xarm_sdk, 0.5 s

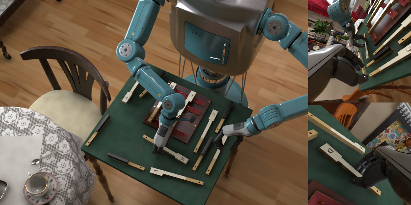R 561 31 819, -1 0 -100, 100 -6 -1, 22, tips 15 28 124, 21 65 125, 4 65 125. L 481 262 915, 41 2 -91, -32 94 -12, 21, tips 15 -29 124, 21 -65 125, 4 -65 125. Base. Camera 1136 395 2406, -40 -27 -87, -50 87 -4
right.set_servo_cartesian([561.3, 31.4, 818.8, -179.7, 0.1, 86.8])
right.set_gripper_position(197)
right.move_thumb(15.2, 28.1, 124.3)
right.move_index(21.0, 65.1, 124.9)
right.move_middle(4.2, 65.5, 124.9)
left.set_servo_cartesian([480.9, 261.7, 915.4, -172.2, 23.0, -158.3])
left.set_gripper_position(188)
left.move_thumb(15.3, -28.6, 124.2)
left.move_index(21.1, -64.6, 125.0)
left.move_middle(4.2, -65.1, 125.3)
base.move(0.0, 0.0, 0.0)

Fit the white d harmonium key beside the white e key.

right.set_servo_cartesian([561.2, 31.4, 818.2, -179.8, 0.3, 86.6])
right.set_gripper_position(60)
right.move_thumb(15.2, 37.1, 124.3)
right.move_index(21.0, 56.1, 124.9)
right.move_middle(4.2, 58.5, 124.9)
left.set_servo_cartesian([481.0, 261.9, 915.3, -172.2, 23.0, -158.3])
left.set_gripper_position(193)
left.move_thumb(15.4, -27.8, 124.1)
left.move_index(21.1, -64.9, 125.1)
left.move_middle(4.2, -65.2, 125.2)
